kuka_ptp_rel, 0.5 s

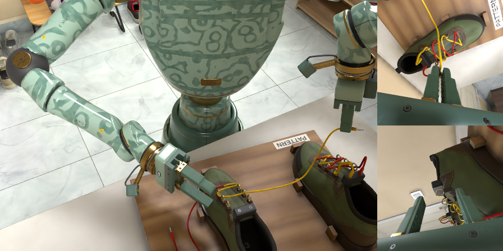R joints 75 43 -95 103 -58 -18 52, 571 -38 152, 62 78 -9, -10 -4 -99, 52. L joints 114 51 -92 115 -131 120 88, 472 247 251, 20 13 -97, -90 42 -13, 6. Torso joints 320. Base. Camera 1004 -91 862, -66 2 -75, 3 100 1

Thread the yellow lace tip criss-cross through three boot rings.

R: PTP_REL {A1 0.03, A2 -0.01, A3 -0.03, A4 0.02, A5 0.07, A6 -0.03, A7 -0.04}
L: PTP_REL {A1 -3.42, A2 -19.72, A3 -2.02, A4 -19.79, A5 8.61, A6 -7.38, A7 -31.35}
L: GRIP(0.1)
